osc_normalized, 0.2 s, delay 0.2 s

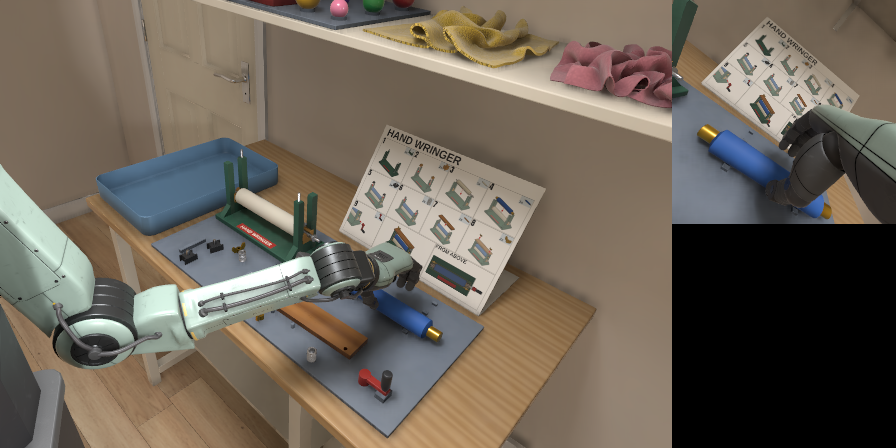R 171 -644 71, 16 -29 -95, 45 -83 33, 53, tips 20 20 149, 27 92 150, 5 92 150, -17 93 145. Base. Camera -455 -267 713, 77 -32 -56, -34 -94 6

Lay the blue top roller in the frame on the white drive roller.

[0.006, -0.010, -0.071, 0.001, -0.001, -0.006, 0.08, 0.000, 0.000, 0.000, 0.000, 0.000, 0.000, 0.000, 0.000, 0.000, 0.000, 0.000, 0.000, 0.000, 0.000, 0.000]
